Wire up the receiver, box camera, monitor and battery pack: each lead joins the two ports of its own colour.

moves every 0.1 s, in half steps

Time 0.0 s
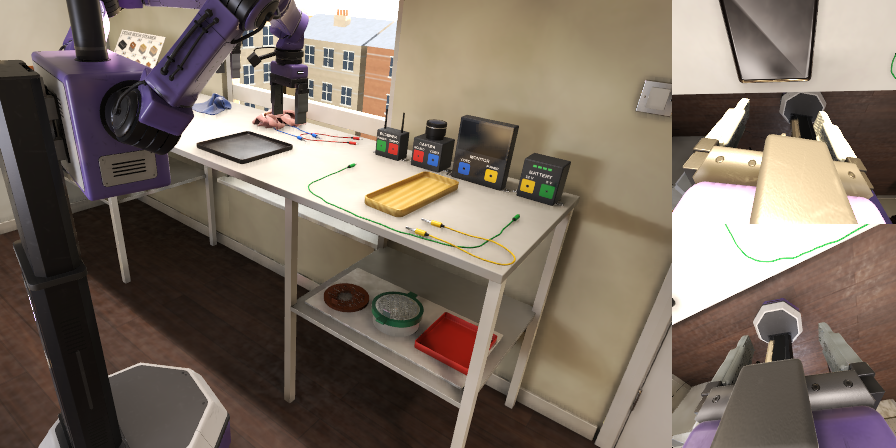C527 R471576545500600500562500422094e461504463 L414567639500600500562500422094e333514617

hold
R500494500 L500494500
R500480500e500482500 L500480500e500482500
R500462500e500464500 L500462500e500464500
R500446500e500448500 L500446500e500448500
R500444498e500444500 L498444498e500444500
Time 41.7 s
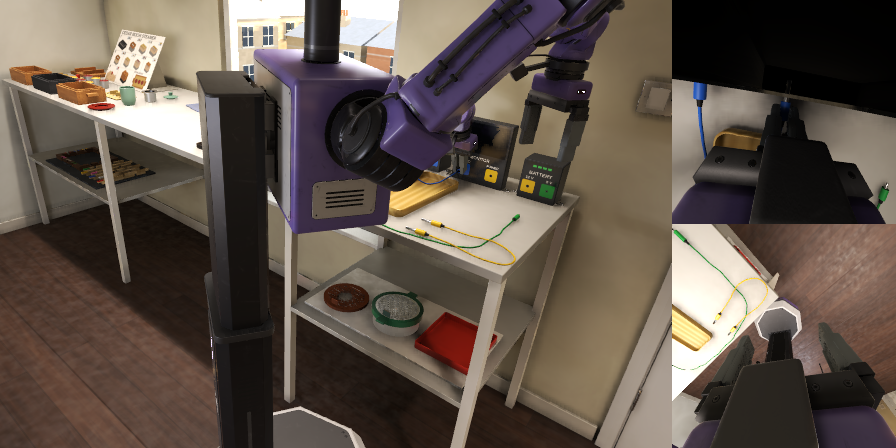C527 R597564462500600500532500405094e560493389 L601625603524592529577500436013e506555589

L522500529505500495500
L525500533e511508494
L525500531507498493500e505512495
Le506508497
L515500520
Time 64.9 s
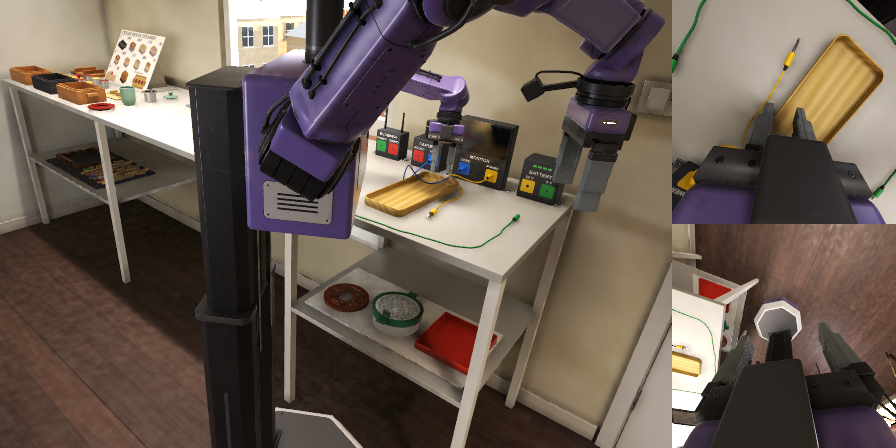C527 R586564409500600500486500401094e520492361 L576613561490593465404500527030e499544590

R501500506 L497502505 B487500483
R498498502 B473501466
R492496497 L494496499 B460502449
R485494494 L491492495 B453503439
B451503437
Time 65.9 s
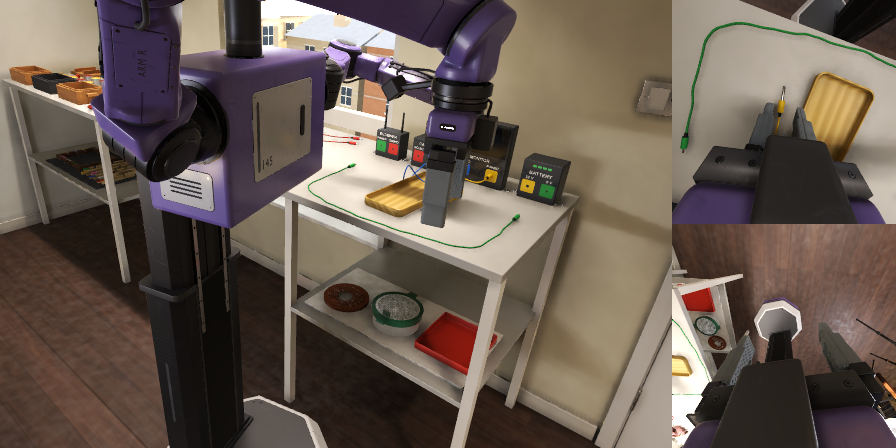C527 R535563391501600500458500409094e458492363 L569612539481593469416501554030e505544588

R510504499
L504502499
hold
hold
hold
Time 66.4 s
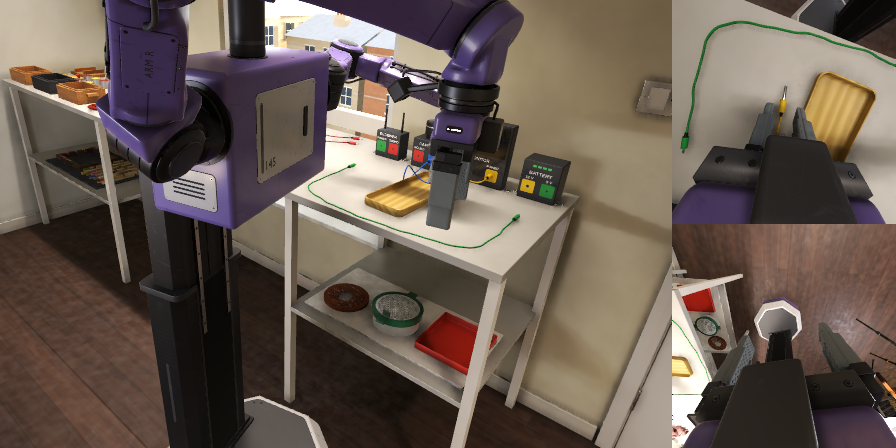C527 R536564391500600500458500409094e459492363 L569613539481593469415500553030e505544588

hold
R504502497
hold
hold
hold
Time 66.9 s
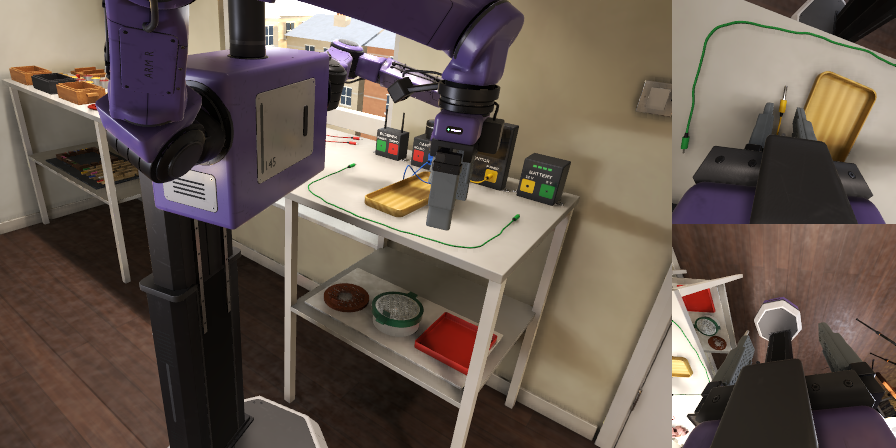C527 R536564390500600500458500409094e459492363 L570613539481593469416500553030e505544588

L500506500
L500518500
L500536502498500500500
L500550502498500502500
L501564504496500503500
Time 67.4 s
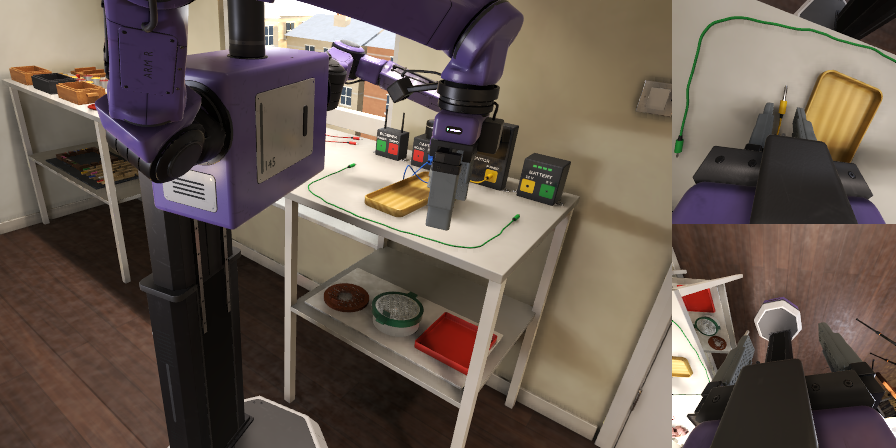C527 R536564390500600500458500409094e459492363 L570618539480593468416500554030e506545588

L501570504
L501568504
L500558502498498500500
L500544502
L500530500
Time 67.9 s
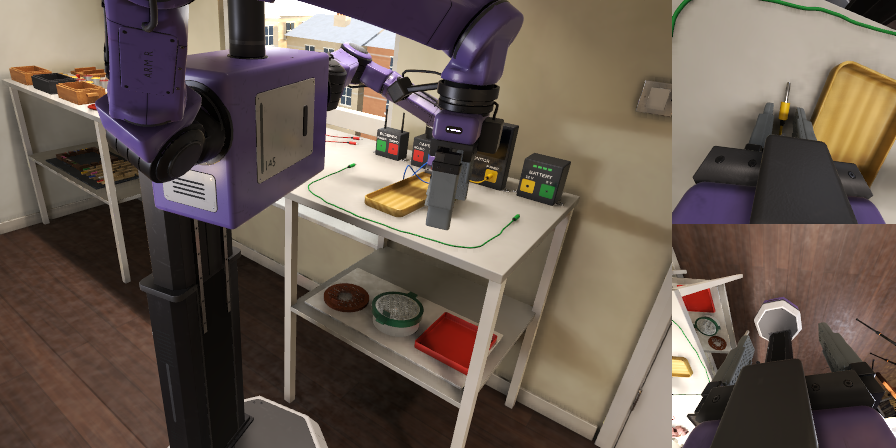C527 R536564390500600500458500409094e459492363 L570631540479592466415500553030e510546587

L500518500500500500500
L500510500
L500506500
hold
hold
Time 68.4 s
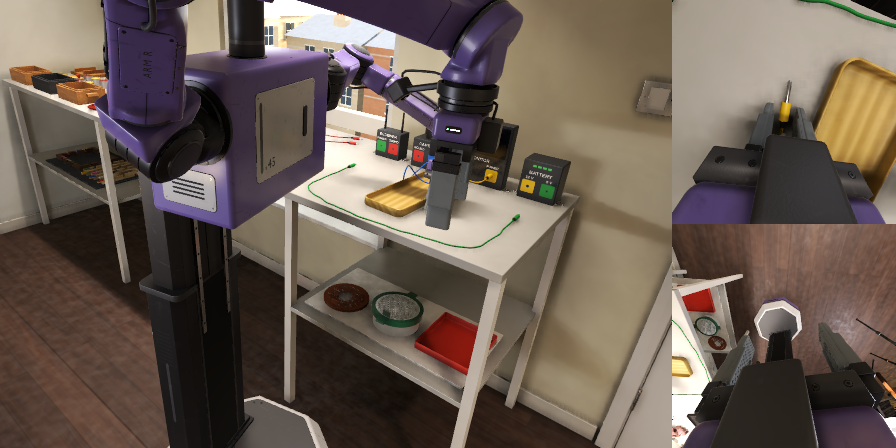C527 R536564390500600500458500409094e459492363 L570633540479592466415500553030e511547587

L500502500500500500470
hold
hold
hold
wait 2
L502492498500498500500
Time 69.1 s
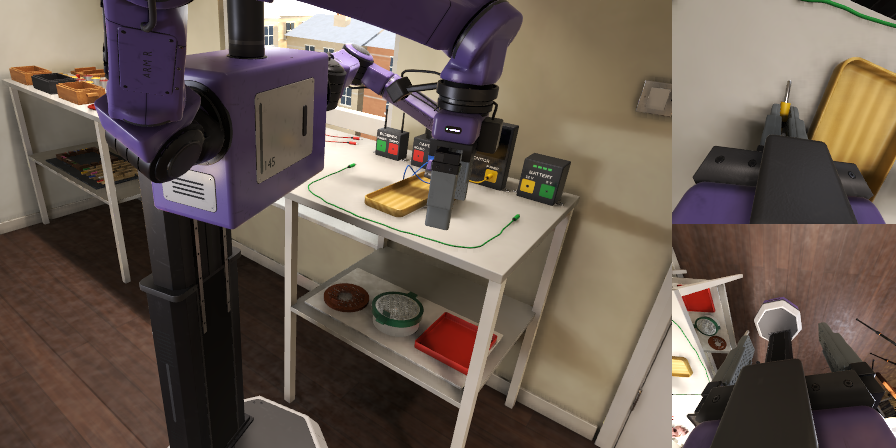C527 R536564390500600500458500409094e459492363 L570633540479592466415500553013e511547587

L502478498500494500500
L504458499500486500500
L506440501500478500500
L514436502500464500500
L525442504500452500500
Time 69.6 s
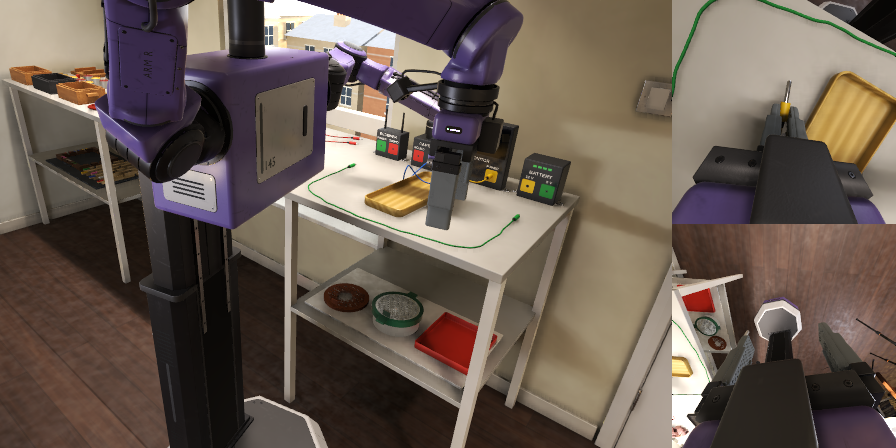C527 R536564390500600500458500409094e459492363 L571624540484592464408500540013e507545588

L541458506500436500500
L552472511500426500500
L558482512500420500500
L561488515500418500500
L563490517500418500500
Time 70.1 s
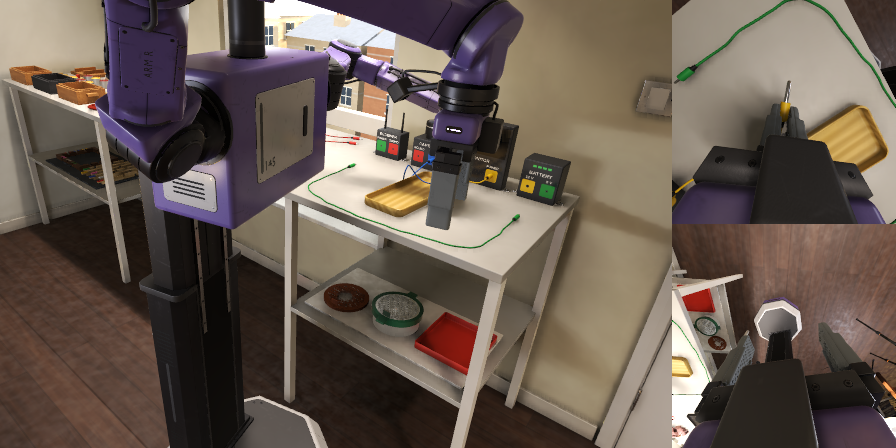C527 R536564390500600500458500409094e459492363 L583618542505592461401500486013e503544588

L563492517502418500500e500490500
L563494517502416500500e504486499
L561496517502416500500e512484496
L561496519500416498500e516488496
L559496520500416500500e521498495
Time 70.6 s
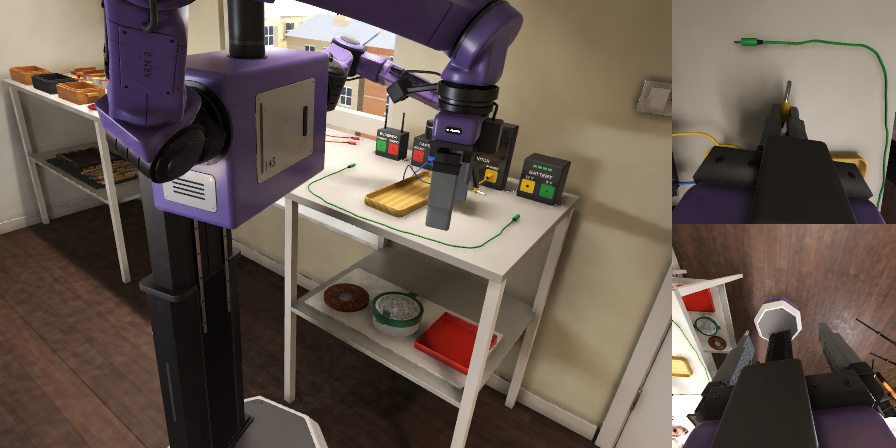C527 R536564390500600500458500409094e459492363 L596617546526592471426500433013e505542588

L559496520500416500500e525500494
L558498522500416500500
L558500522502416500500
L556500522502416500500
L556502522500416500500
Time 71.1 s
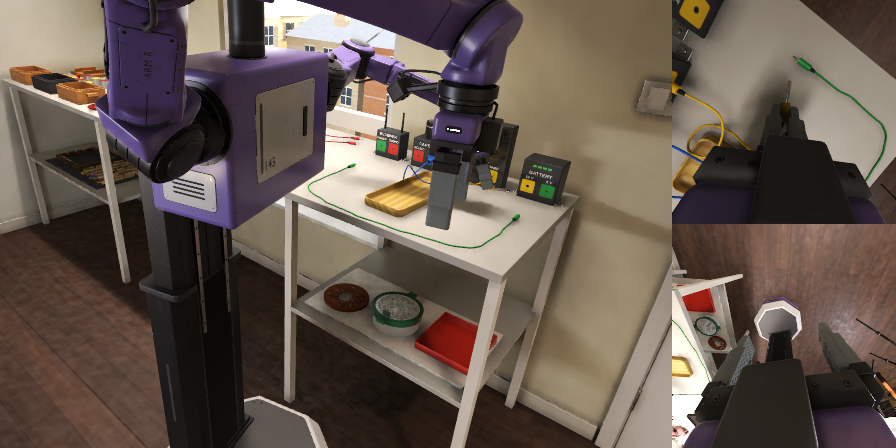C527 R536564390500600500458500409094e459492363 L608617551537593492477500403013e512543586

L554502522500416500500
L554504522500416498500
L552504523500416500500
L552506523500414500500
L552506521500416500500
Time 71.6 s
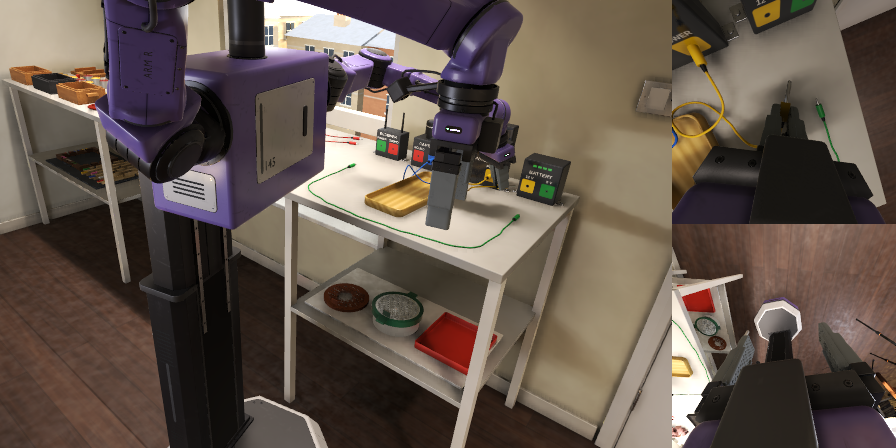C527 R536564390500600500458500409094e459492363 L619618556535593514537500407013e523548582

L550508521502418500500
L548512521502424500500
L542518524502436500500
L538526525500450500500
L530528526500470498500
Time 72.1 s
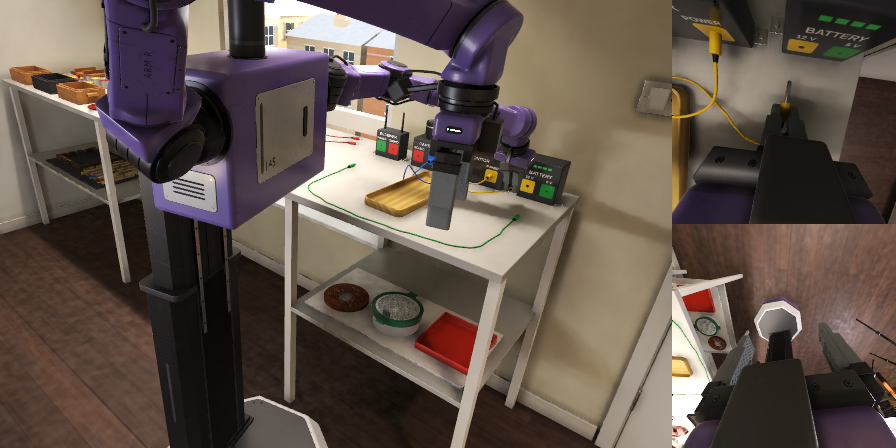C527 R536564390500600500458500409094e459492363 L628622561524593528576501435013e537554573

L524526525500484498500
L517520522
L511512517
hold
hold
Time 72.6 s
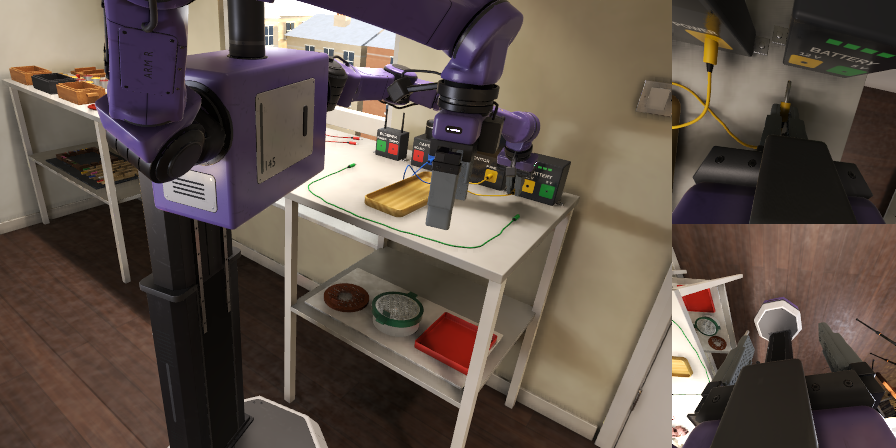C527 R536564390500600500458500409094e459492363 L631625564523593529578500438013e540556570

hold
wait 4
L506498501
L510498503
L519498505500502500500
L523500509
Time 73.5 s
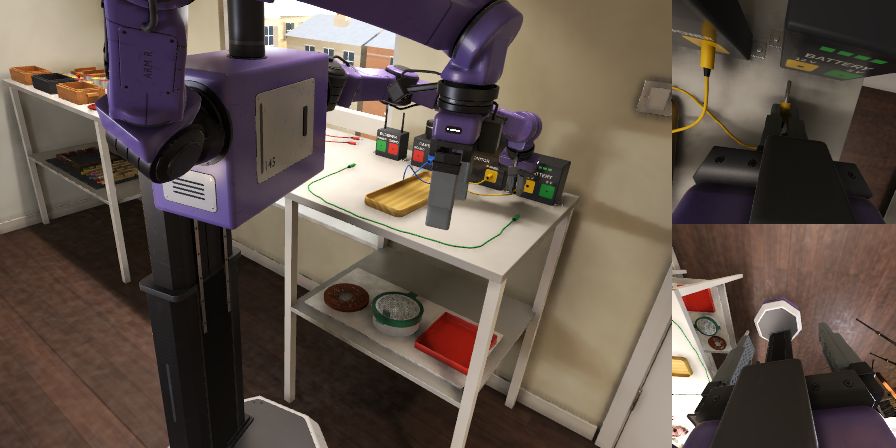C527 R536564390500600500458500409094e459492363 L633625565523593529578500438013e541556569

L526498510500502500500
L526498510500502500500
L522498511
L518500512500502500500
L512500510
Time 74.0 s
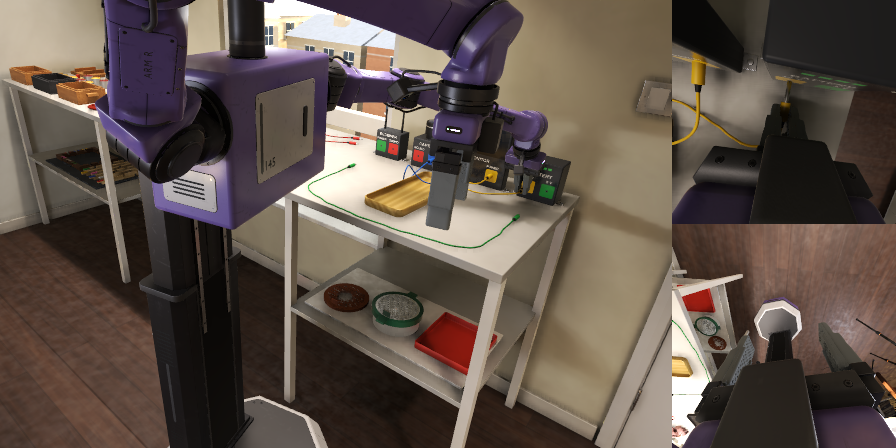C527 R536564390500600500458500409094e459492363 L638625567523593529577500437013e544557566

L507500509e501510496
hold
L505502505
hold
hold
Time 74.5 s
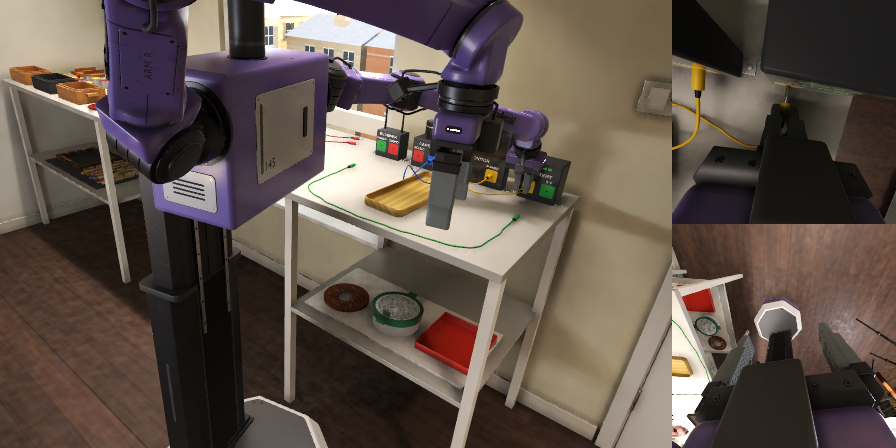C527 R536564390500600500458500409094e459493363 L639625568524593529577500436013e544558565

hold
L503500504
L507500507
L510500513
L514500516
L517500522
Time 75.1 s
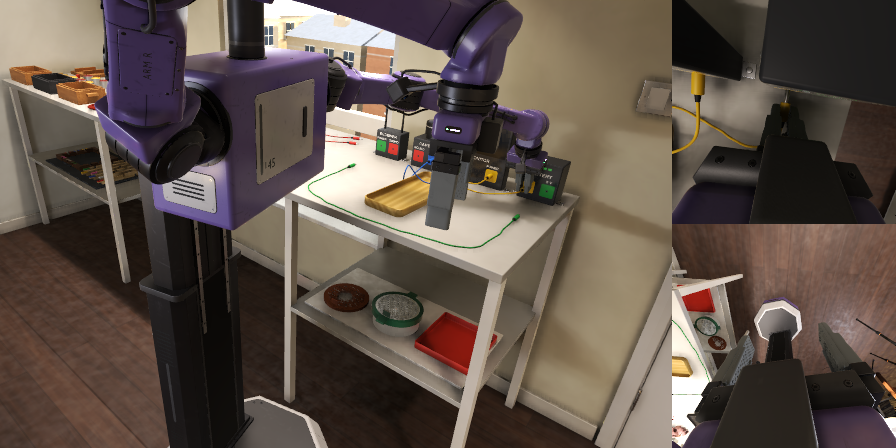C527 R536564390500600500458500409094e459493363 L640625570523593529577500436013e545559564

L520500523
L520500525504500497500
L522502527
L524502529505500495500
L522500525505500495500
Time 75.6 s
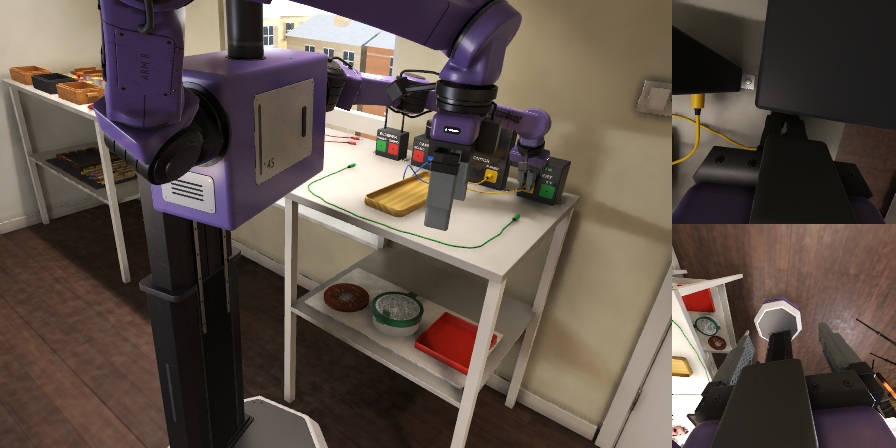C527 R536564390500600500458500409094e459493363 L643625573522593529577501437013e548559560

L519500521505500493500
L519502521
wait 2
L517502520
hold
L514502516
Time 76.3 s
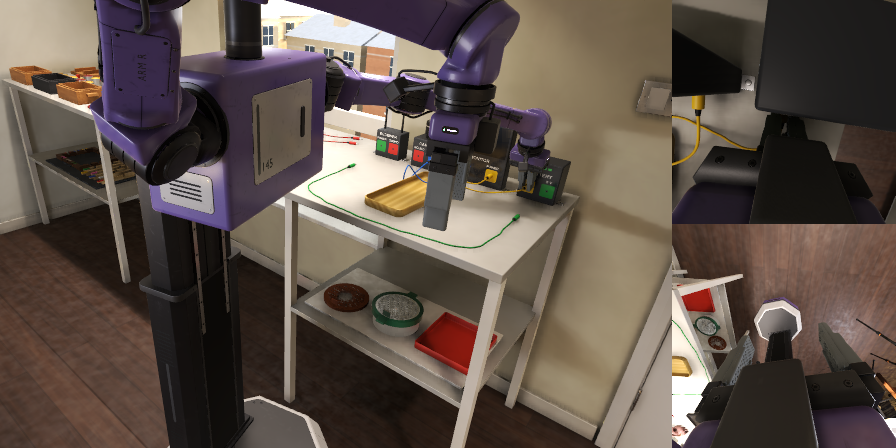C527 R535564389500600500458501409094e459493363 L643625573523593529577501436013e549560559

L510502511501500496500
L505502505
L500502500500500498500
L497502496
hold
